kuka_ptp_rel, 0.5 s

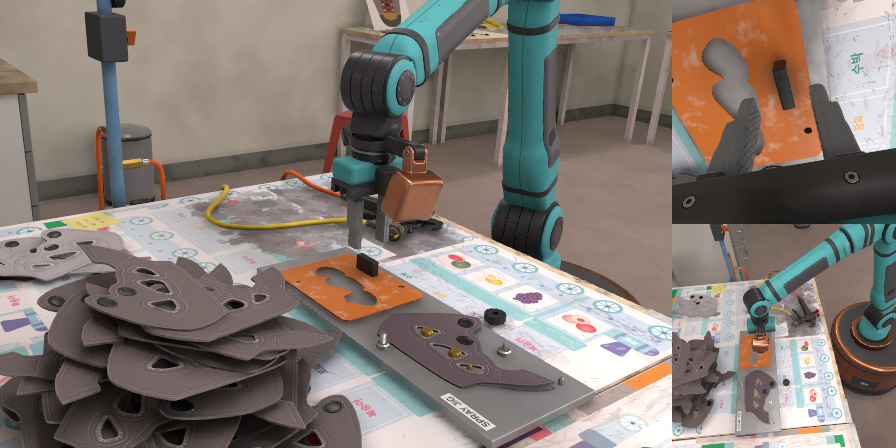R joints 1 12 99 0 69 -71, 761 -16 78, 0 0 -100, -94 35 0, 40. Base. Camera 1594 471 464, -78 -51 -36, -56 83 4

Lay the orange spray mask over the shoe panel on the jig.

PTP_REL {A1 0.00, A2 1.04, A3 2.16, A4 0.00, A5 -3.21, A6 0.01}
